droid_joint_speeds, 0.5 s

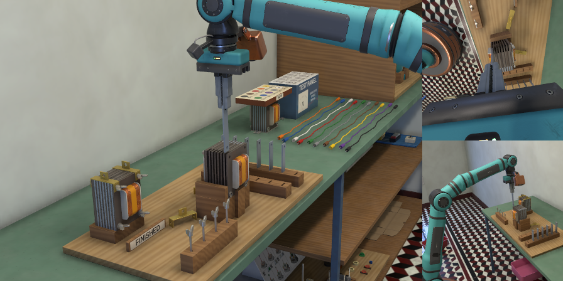R joints -16 13 67 -2 100 97, 752 196 315, 0 -3 -100, 99 15 0, 3. Base. Camera -61 1214 653, 61 -73 -31, -77 -64 -3

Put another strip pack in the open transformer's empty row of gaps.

[0.00, -0.02, 0.10, 0.00, -0.08, 0.00, 1.00, 0.000, 0.000, 0.000]
